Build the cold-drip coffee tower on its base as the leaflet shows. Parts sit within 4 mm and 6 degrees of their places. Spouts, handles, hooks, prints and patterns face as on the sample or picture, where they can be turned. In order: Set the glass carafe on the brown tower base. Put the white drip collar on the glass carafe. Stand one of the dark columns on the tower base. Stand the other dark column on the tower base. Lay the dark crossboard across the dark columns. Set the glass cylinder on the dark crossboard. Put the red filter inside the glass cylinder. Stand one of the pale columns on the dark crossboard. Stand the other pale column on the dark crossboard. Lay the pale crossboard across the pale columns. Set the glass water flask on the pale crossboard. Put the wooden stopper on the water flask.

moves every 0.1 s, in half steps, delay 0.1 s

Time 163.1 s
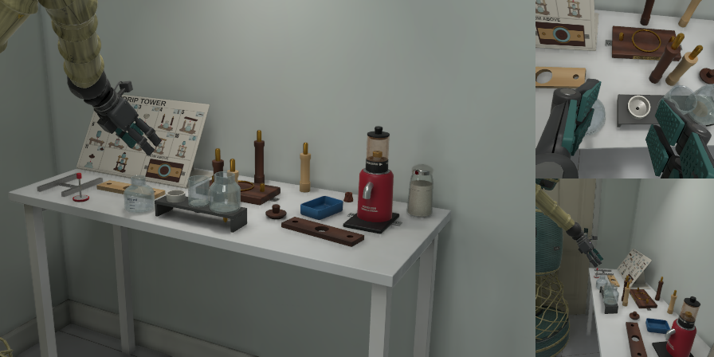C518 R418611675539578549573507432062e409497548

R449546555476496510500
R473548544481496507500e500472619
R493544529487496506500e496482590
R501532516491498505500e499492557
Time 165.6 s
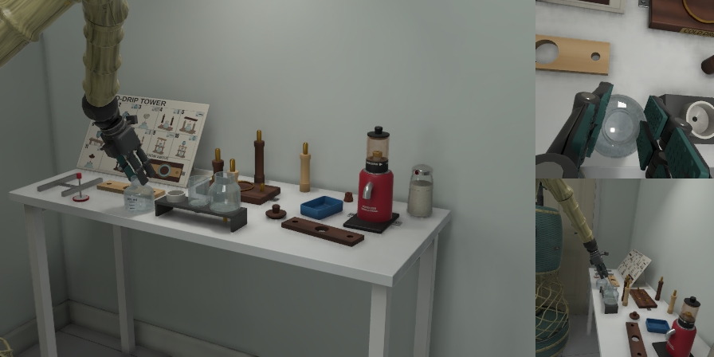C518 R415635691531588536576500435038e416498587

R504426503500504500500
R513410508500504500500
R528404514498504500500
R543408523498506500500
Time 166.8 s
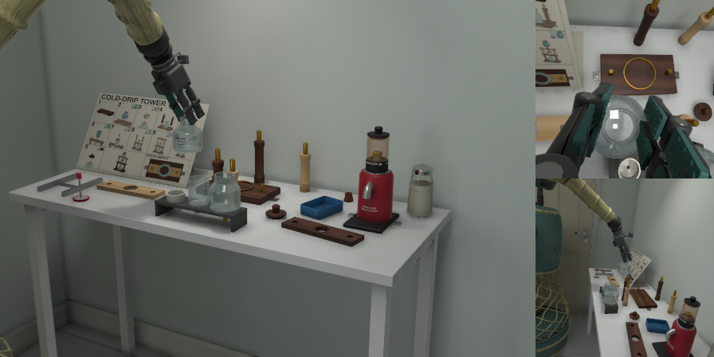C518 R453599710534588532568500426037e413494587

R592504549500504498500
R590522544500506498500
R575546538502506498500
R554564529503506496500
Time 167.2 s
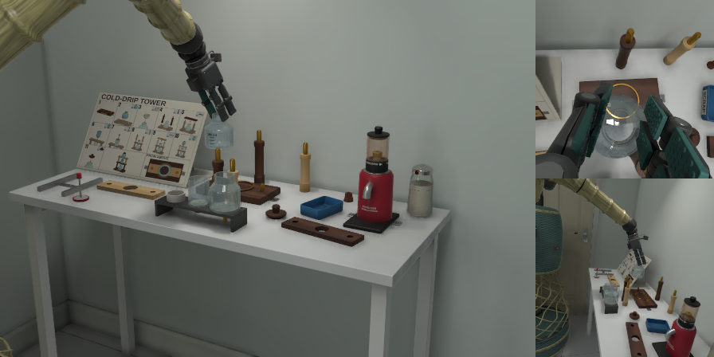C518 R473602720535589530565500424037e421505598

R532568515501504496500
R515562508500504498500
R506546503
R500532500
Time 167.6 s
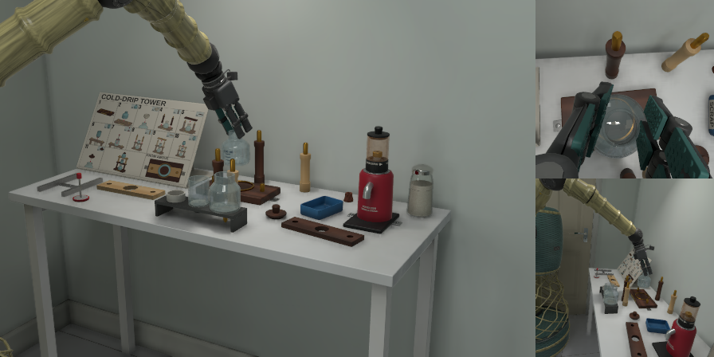C518 R479616724537588530562500422037e424511605

R498514502
hold
R498500500
hold
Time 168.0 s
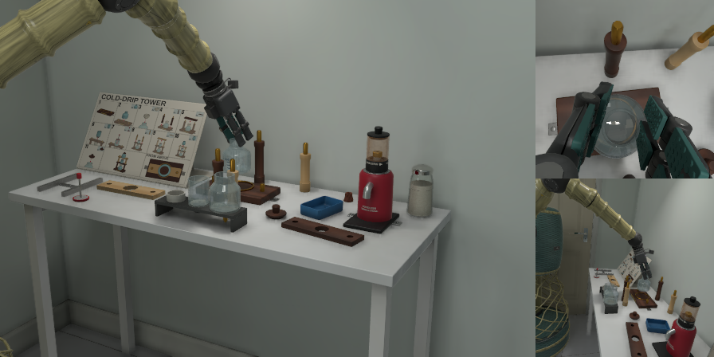C518 R479619724537588530562500422037e425511605

R498502500
R500518500
R502536500
R504542501
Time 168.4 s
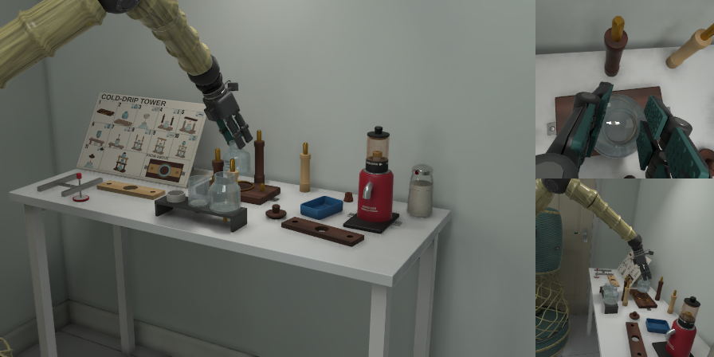C518 R480623724537588530562500422037e425513607

R504538501
R502528500e502508514
R500520500
R498514500
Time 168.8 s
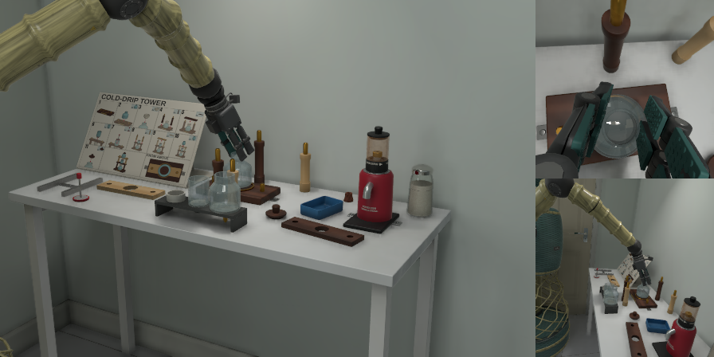C518 R480630724537588530562500422037e426515609

R498514500500502500524
hold
R500504500500500500500
hold
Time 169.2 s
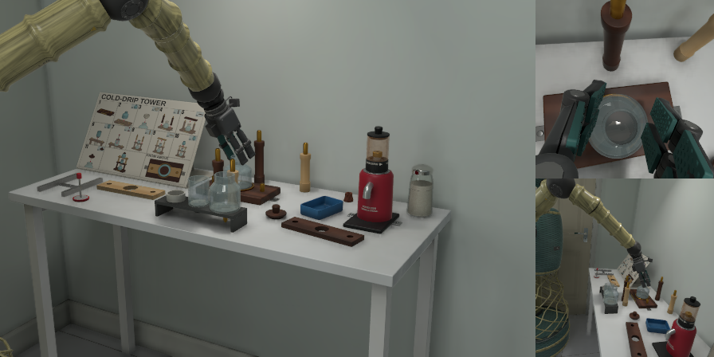C518 R480632724538588530562500421061e426516610

hold
hold
hold
hold
R489478494
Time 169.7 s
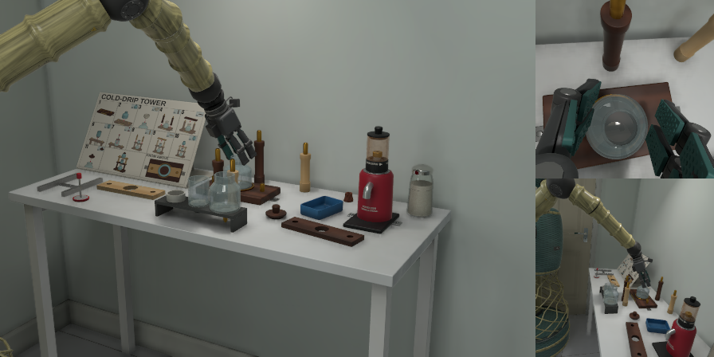C518 R480632724538588530562500421062e426516610

R480456487500502500500
R476434482500510500500
R477424480500518500497
R468424473500526500500
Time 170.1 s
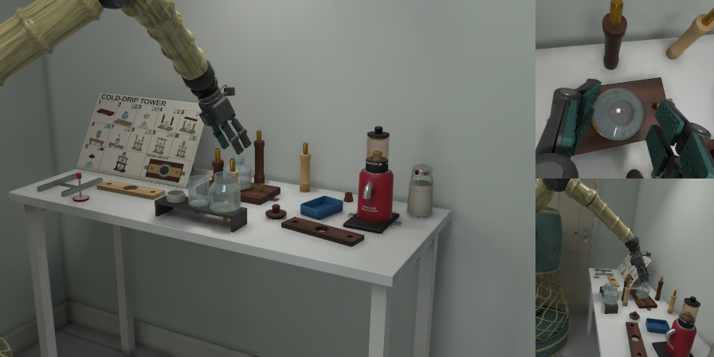C518 R476619720540588527556500417060e421506605

R457434461500532500500
R443460451498534500500
R434490443498534500500e440436507
R434514441500534500500e443446515
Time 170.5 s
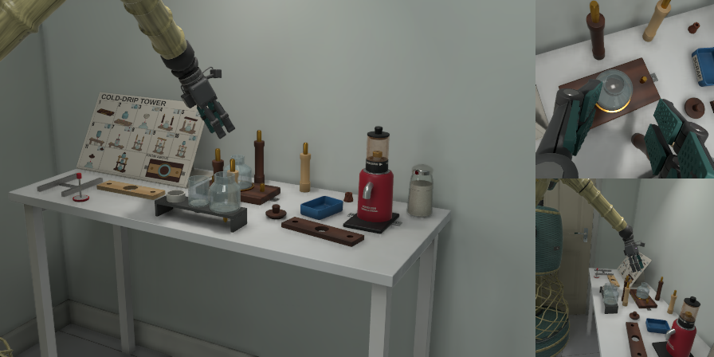C518 R464610710546587517534500406059e409492604

R435528439500536500500
R435534439498534502500
R434536441498534502500
R434534441498534500500
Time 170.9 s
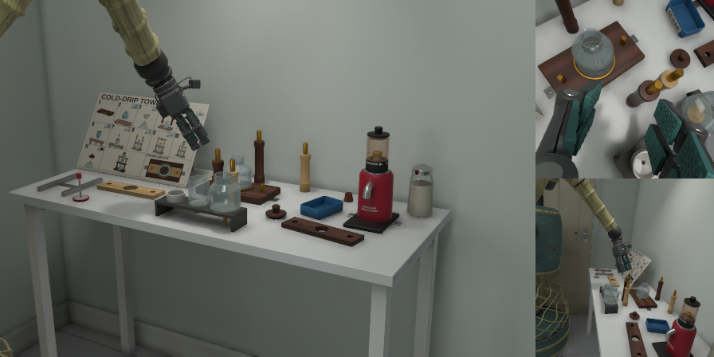C518 R450616696548588505509501400059e399483608

R434534441498534500500
R438536444500534500500
R449540448500530502500
R472544459498526502500
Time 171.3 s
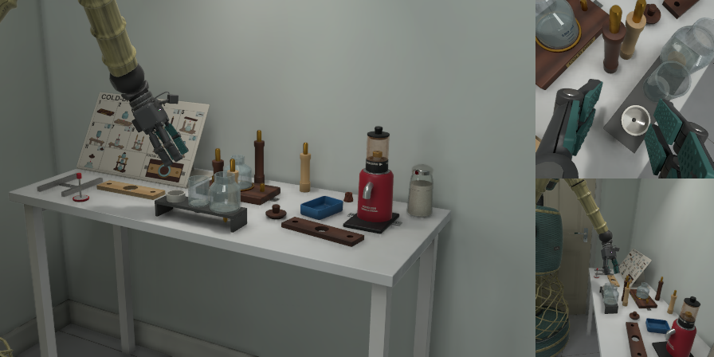C518 R437624684548587493484501401059e392480614

R490546472498522500500
R502538486500516500500
R507526493500510502500
R507512497
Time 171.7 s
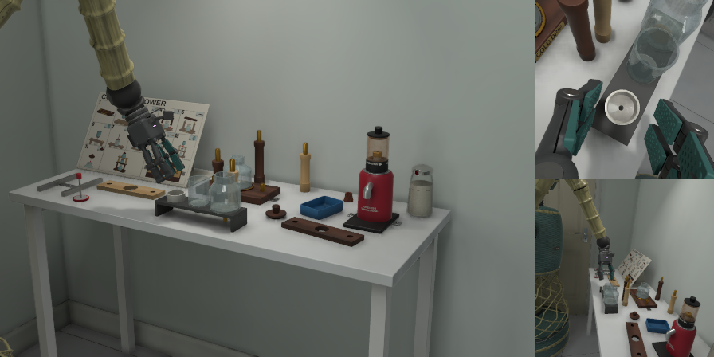C518 R436632679546587486471500404059e394483620

hold
hold
hold
R507518497
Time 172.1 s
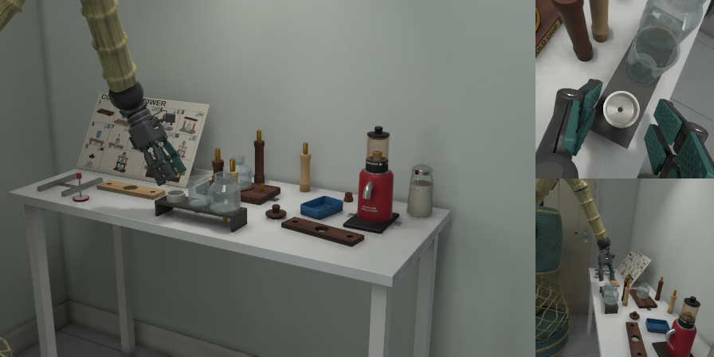C518 R437633679546588486471500404059e394483620

R515534494
R519538495
R519534495
R513526496
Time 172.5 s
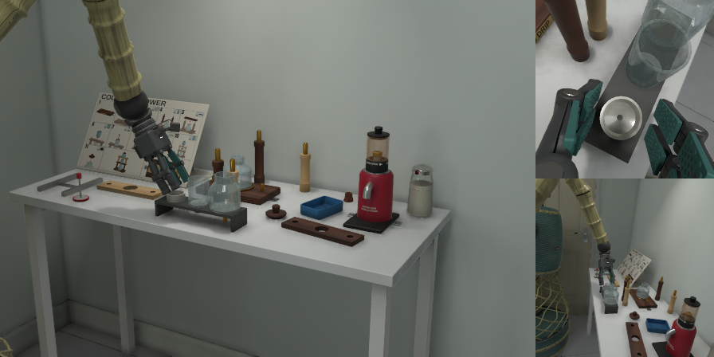C518 R440641678546588486471500404059e399488623

R509518497
R504508499
hold
R500500500
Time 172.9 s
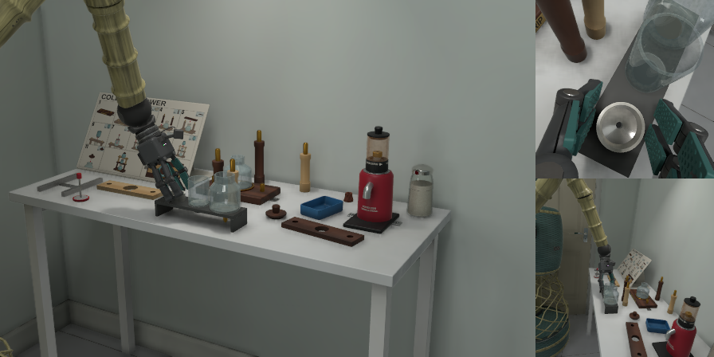C518 R441643678546588486471500404059e400490624

hold
R500500500500500500487
hold
hold
hold
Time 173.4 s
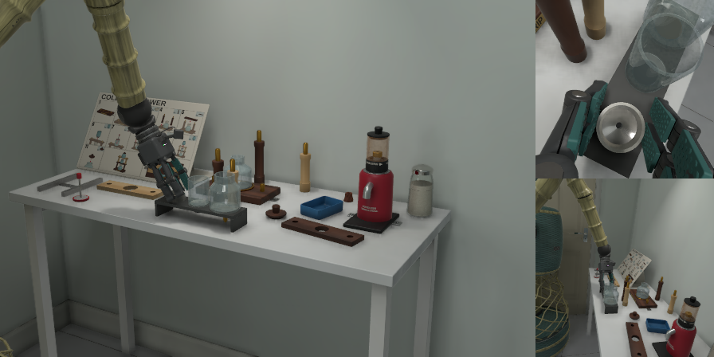C518 R442643678546588486471500404047e400490624

R500496500
R500478500500500500497e487486492
R500458500
R498438500500494500500
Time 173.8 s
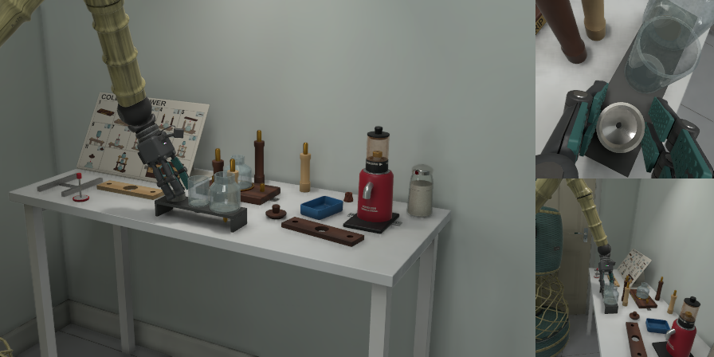C518 R442640678546588486471500404047e398487622

R502424502500484500500
R508412511500478500500
R517404523500474500500
R530410539500472500500
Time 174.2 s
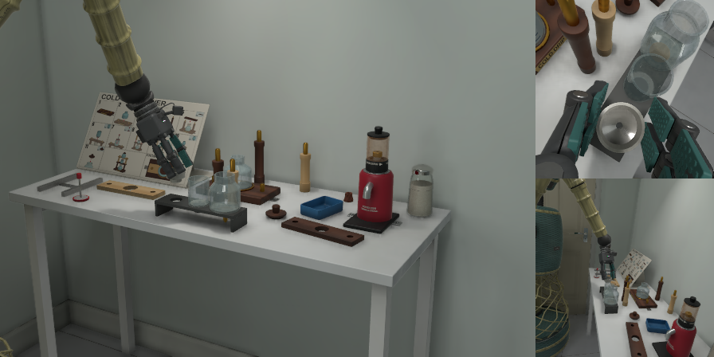C518 R443622680548588492484500401047e393479607

R546424554500474500500
R558446568500474500500
R565466575500472500500
R569482579500472500500
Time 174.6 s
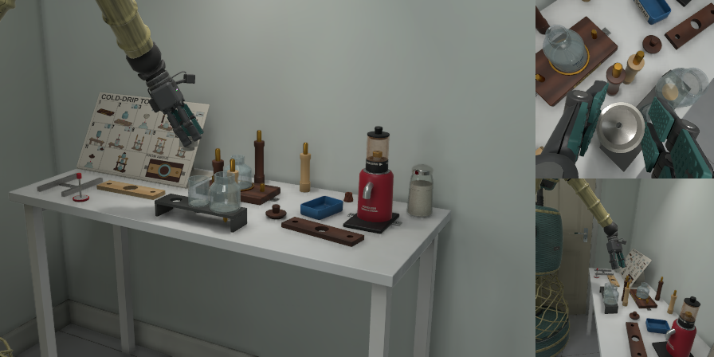C518 R454607693548588502505500400047e399482602

R570492582500472498500
R570498584500472498500
R568502581502472498500
R563518575502474498500
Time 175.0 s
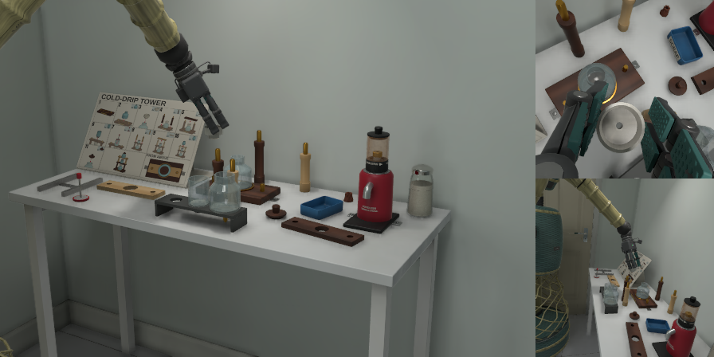C518 R469605711546588512526499403047e410494606

R555536565500476498500
R536552544500478498500
R518556525502482498500
R507546509502486500500e517526509
